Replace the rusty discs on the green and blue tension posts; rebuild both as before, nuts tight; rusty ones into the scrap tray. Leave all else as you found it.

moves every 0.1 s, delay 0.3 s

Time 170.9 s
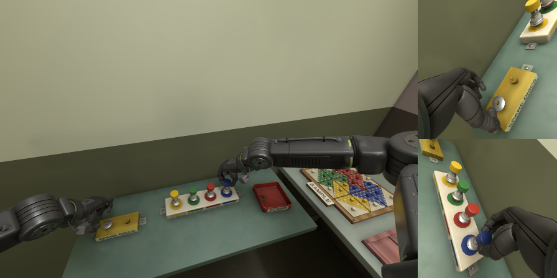C534 R517618353502600498429503570021t511523604i520556605m505556605r492534549l482534544e598551307 L418625322500600500486500401023t513486590i514436592m505463562r492466555l482467550e374563238

R499499498501572499500e430459529
R499499498501572498500e415445523
R500498499502568498500e413445514
R501498499502559497500t504510497m500490497r500501499e424458506
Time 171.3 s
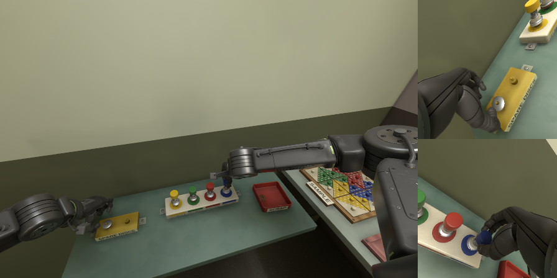C534 R517617354499600498500502600021t511523604i520556605m505556605r491535548l482535543e588550314 L418625323500600500486500401023t513486590i514436592m505463562r492466555l482467550e374563238

R500498499502543498500t502506499i499495499m500494499r500501500e444473501
R500498499501523499500t500501500i500499500m500499500r500499500e465483498
R500498499500505499500t499500500i500501500m500501500r500499500
R500499499500490500500t499499500i500501500m500502500
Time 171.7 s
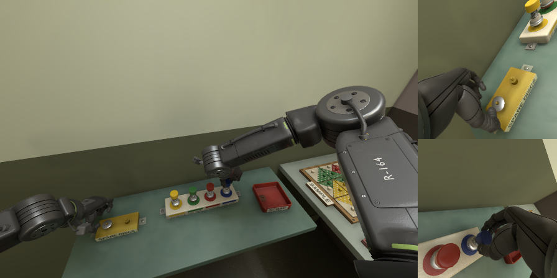C534 R517618354499600499569502573021t512523604i520556605m505556605r491535547l482535543e563534319 L418625323500600500486500401023t513486590i514436592m505463562r492466555l482467550e374563238

R501499499500476500500t500498500i500502500e509491496
R501499500500458500500t500497500i500502500m500502500
R501500499500443500500i500502500m500502499e549505493
R500500498500433501500i500501500e573525491
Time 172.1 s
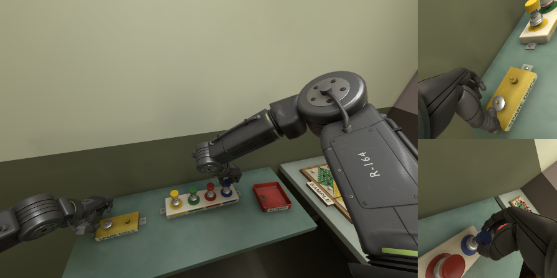C534 R517617354500600500579500561024t511522604i520558605m505558606r491535547l482535543e556529319 L418625322500600500486500401023t513486590i514436592m505463562r492466555l482467550e374563238

R501500498500429501500t501498500m500502500r500500503l500499503e586543486
R502499499501428501500i500501500r500499503l500499502e585551479
R503498500502428501500e574550474
R503498500502430501500r500500502l501498502e555539475
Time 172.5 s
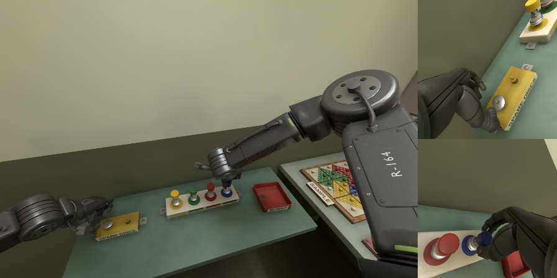C534 R517618354500600499535501594029t511519604i520560605m505561605r491535547l482535543e569529317 L418625323500600500486500401023t513486590i514436592m505463562r492466555l482467550e375563238

R503498501502433501500r500500502l501498503
R502498501501438502500l500500504e516510490
R501497503501443503500i499501500r500500502e507517497
R500497503501443503500l500501502e502529502
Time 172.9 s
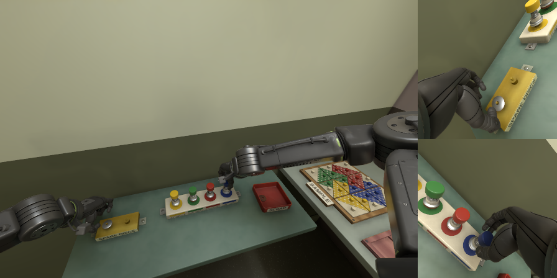C534 R516618353501600498455503589031t512518604i521561605m505562605r491534550l482533545e592544310 L418625323500600500486500401023t513486590i514436592m505463562r492466555l482467550e374563238

R500498502501439503500r500500502
R500498500500434503500t501499501r500500502
R499498499500430503500
R498498498499432503500t500504500i500496500m500495500r500500501l500500501e458513526
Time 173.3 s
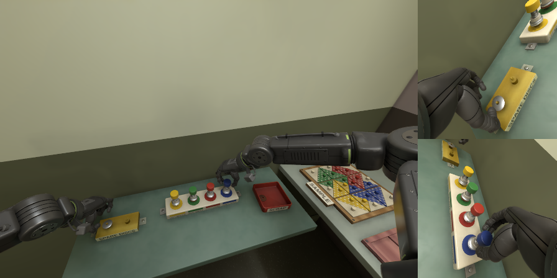C534 R517618354503600499409503542032t512518604i520562605m505562605r492534553l482533549e597550308 L418625323500600500486500401023t513486590i514436592m505463562r492466555l482467550e374563238

R498498498499443503500t500506500r500500501
R499498498500458502500i500496500m500495500
R500498498500475501500t500502500i500496500m500495500
Rt500499500i500496500m500495500
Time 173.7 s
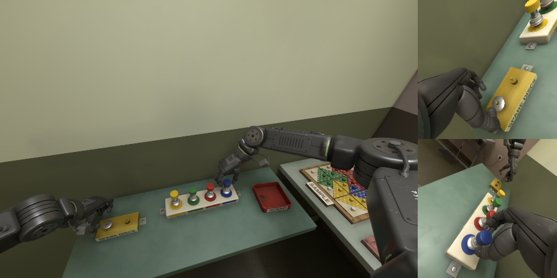C534 R517618354502600500405502468031t513517605i520561605m505561605r492534555l482533550e589558313 L418625323500600500486500401023t513486590i514436592m505463562r492466555l482467550e374563238

Ri500495500m500499500
Ri500497500
Rt500508498i500499499m500497498l501500499
Rt501514497i500497499m500494498r500500497l501500498
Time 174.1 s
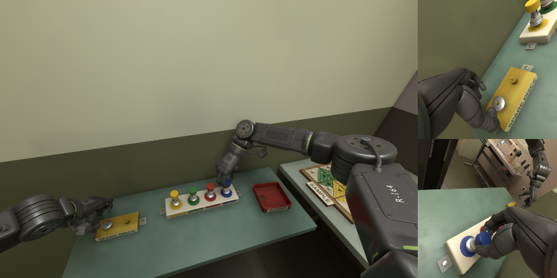C534 R517617354499600499423499436024t513519605i520556605m505555606r492534555l482533550e581559317 L418625322500600500486500401023t513486590i514436592m505463562r492466555l482467550e374563238

Ri499496499m500494498
Rm500494498l501500498
R501500499r500500498l500500498
Rr500500498
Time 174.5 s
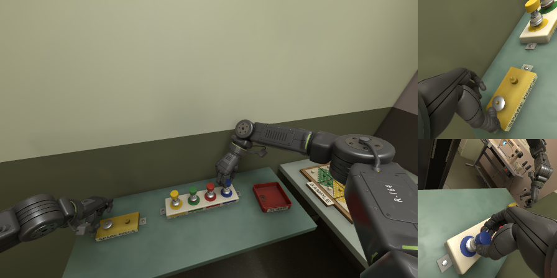C534 R517618354500600499424500435022t513521604i520555605m505555605r492534554l482533549e581559317 L418625322500600500486500401023t513486590i514436592m505463562r492466555l482467550e374563238

Rr500500498l500500498
hold
Rr500500498l500501498
hold
R500500499500501500500
R500500499500509500500r500501498l500501498
R501500499500521500500e514495494
R501500499501539500500 Le500503500
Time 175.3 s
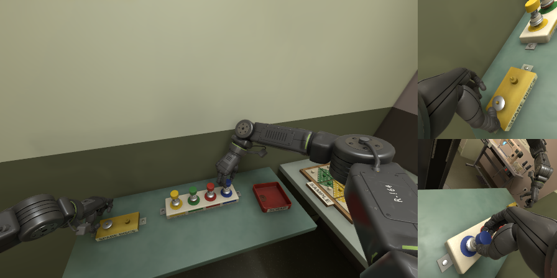C534 R517618354500600500424500435021t513521605i520555605m506555605r492534549l482534545e581559317 L418625323500600500486500401023t513486590i514436592m505463562r492466555l482467550e374563238

R501500500501554500500t501512497i500494498m499493498r500501499
R501500499500564500500t501514496m499492497e538485476
R501500500500568500500t501515496i499493498m499491497
R501500499500566501500m500491497r500501500
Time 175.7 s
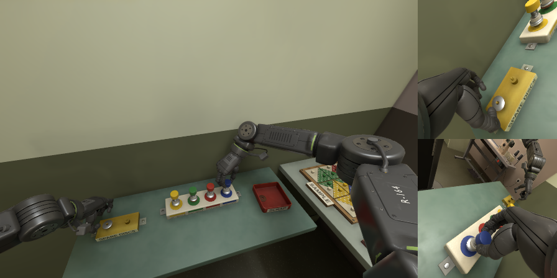C534 R517618354501600500412500452021t513521605i520555605m506555605r492535548l482535543e585558315 L418626323500600500486500401023t513486590i514436592m505463562r492466555l482467550e374563238

R500500498501561502500i498492498e514483488
R500500498501558502500e510495492
R500500498501560502500
R500499499501564501500
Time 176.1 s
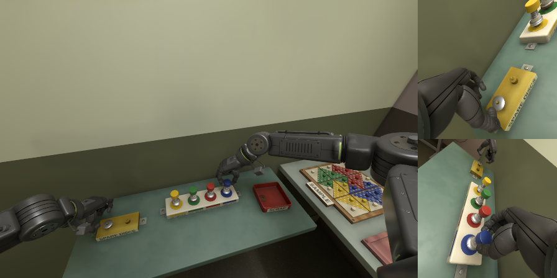C534 R517618354503600499403503523020t513522604i520556605m505555605r492535547l482535543e596552309 L418625323500600500486500401023t513486590i514436592m505463562r492466555l482467550e374563238

R500499499502569501500
R500499500503572501500e468502523
R500500499503573500500e451487529
R499500499502572500500e436467530
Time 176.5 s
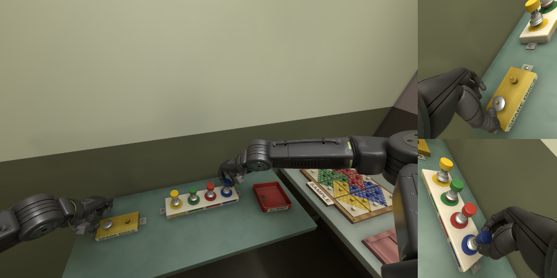C534 R517618354502600498438503579020t512523604i520556605m505556606r492536547l482535543e597550307 L418625323500600500486500401023t513486590i514436592m505463562r492466555l482467550e374563238

R500500499501572499500t503513496m500490496e418450526
R501499499501571498500e412444517
R501498499501562497500e421452508
R501498499501549497500t502510498i499493498m500493498e437468502
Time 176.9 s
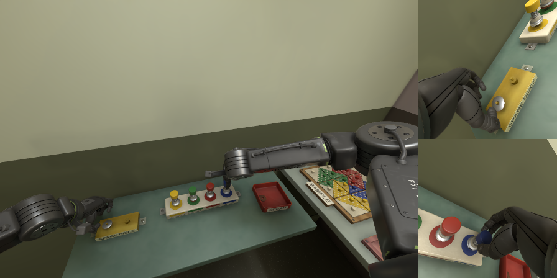C534 R517618354499600498514502599020t512523604i520556605m505556606r492536547l482535543e584548315 L418625323500600500486500401023t513486590i514436592m505463562r492466555l482467550e374563238

Rt500504499i500498499m500498499e459480499
R500499499501510499500t499500500i500501500m500501500
R500499499501494500500t499499500i500501500m500502500e493490497
R501499499500481500500t500498500i500502500m500502500
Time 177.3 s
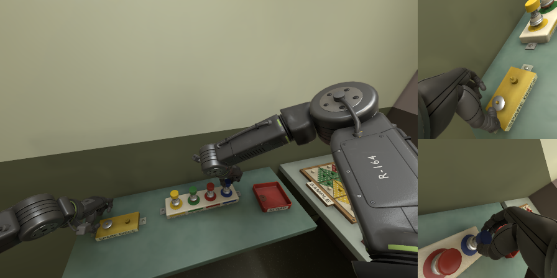C534 R517618354499600499575501566021t513522604i520556605m505556605r492536547l482535543e560532319 L418625323500600500486500401023t513486590i514436592m505463562r492466555l482467550e375563238

R501499500500463500500t500498500i500502500m500502500
R501500499500447500500t500496500i499504500m500503500e543501494
R500500499500435500500t500498500m500503500e566519492
R500500498500430501500i500502500e583536487
